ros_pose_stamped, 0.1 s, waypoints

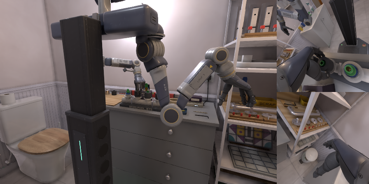R 209 -566 187, 0 1 -100, 50 -87 -1, 96, tips 15 -12 123, 21 106 124, 4 106 125, -13 107 122, -28 104 102. L 427 46 124, 0 0 -100, 71 70 0, 57, tips 15 -11 124, 24 -83 126, 6 -83 126, -10 -41 57, -22 -41 51. Base. Camera -524 -485 388, 85 47 -24, 48 -88 -1
right_pose: {position: {x: 0.2095, y: -0.5662, z: 0.1872}, orientation: {x: -0.966, y: -0.259, z: 0.000, w: 0.005}}
right_gripper: {position: 0.0960}
right_thumb: {thumb_x: 0.0150, thumb_y: -0.0120, thumb_z: 0.1231}
right_index: {index_x: 0.0211, index_y: 0.1056, index_z: 0.1242}
right_middle: {middle_x: 0.0040, middle_y: 0.1063, middle_z: 0.1253}
right_ring: {ring_x: -0.0125, ring_y: 0.1067, ring_z: 0.1216}
right_little: {little_x: -0.0281, little_y: 0.1044, little_z: 0.1022}
left_pose: {position: {x: 0.4270, y: 0.0456, z: 0.1240}, orientation: {x: -0.385, y: -0.923, z: -0.001, w: 0.001}}
left_gripper: {position: 0.0572}
left_thumb: {thumb_x: 0.0153, thumb_y: -0.0106, thumb_z: 0.1244}
left_index: {index_x: 0.0244, index_y: -0.0830, index_z: 0.1258}
left_middle: {middle_x: 0.0062, middle_y: -0.0826, middle_z: 0.1255}
left_ring: {ring_x: -0.0098, ring_y: -0.0412, ring_z: 0.0571}
left_little: {little_x: -0.0220, little_y: -0.0409, little_z: 0.0515}
base: {forward: 0.0000, left: 0.0000, turn_left: 0.000}

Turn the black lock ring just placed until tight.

right_pose: {position: {x: 0.2091, y: -0.5650, z: 0.1881}, orientation: {x: -0.966, y: -0.259, z: 0.000, w: 0.004}}
left_pose: {position: {x: 0.4262, y: 0.0460, z: 0.1240}, orientation: {x: -0.101, y: -0.995, z: 0.000, w: -0.001}}
left_gripper: {position: 0.0593}
left_thumb: {thumb_x: 0.0154, thumb_y: -0.0100, thumb_z: 0.1244}
left_index: {index_x: 0.0239, index_y: -0.0835, index_z: 0.1257}
left_middle: {middle_x: 0.0062, middle_y: -0.0838, middle_z: 0.1256}
left_ring: {ring_x: -0.0099, ring_y: -0.0412, ring_z: 0.0616}
left_little: {little_x: -0.0214, little_y: -0.0400, little_z: 0.0558}
base: {forward: -0.0003, left: 0.0002, turn_left: 0.000}
